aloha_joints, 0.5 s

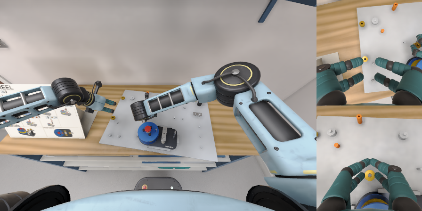R joints 97 -2 -118 93 -121 70 22, 489 60 68, 56 -4 -83, -8 -100 -1, 0, tips 19 -4 132, 19 8 131, -19 20 131, -19 -18 131. L joints 99 78 -106 128 -109 63 -50, 464 266 145, 41 -11 -90, -25 -97 0, 21, tips 19 18 109, 19 -18 109, -19 -19 109, -19 19 109. Torso joints 748. Base. Head 0 52. Camera 129 2 582, 62 0 -78, 0 -100 0
[1.733, 1.369, -1.850, 2.236, -1.901, 1.100, -0.881, 0.18, 0.019, 0.018, 0.109, 0.019, -0.018, 0.109, -0.019, -0.019, 0.109, -0.019, 0.019, 0.109, 1.688, -0.036, -2.065, 1.623, -2.107, 1.219, 0.391, 0.00, 0.019, -0.004, 0.132, 0.019, 0.008, 0.131, -0.019, 0.020, 0.131, -0.019, -0.018, 0.131, 0.748, 0.000, 0.000, 0.000, 0.001, 0.899]

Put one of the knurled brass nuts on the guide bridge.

[1.733, 1.369, -1.850, 2.236, -1.901, 1.100, -0.880, 0.18, 0.019, 0.018, 0.109, 0.019, -0.019, 0.109, -0.019, -0.019, 0.109, -0.019, 0.018, 0.109, 1.765, 0.057, -2.006, 1.898, -2.007, 1.493, 0.736, 0.00, 0.019, 0.000, 0.129, 0.019, 0.002, 0.129, -0.019, 0.016, 0.130, -0.019, -0.014, 0.130, 0.748, 0.000, 0.000, 0.000, 0.001, 0.899]
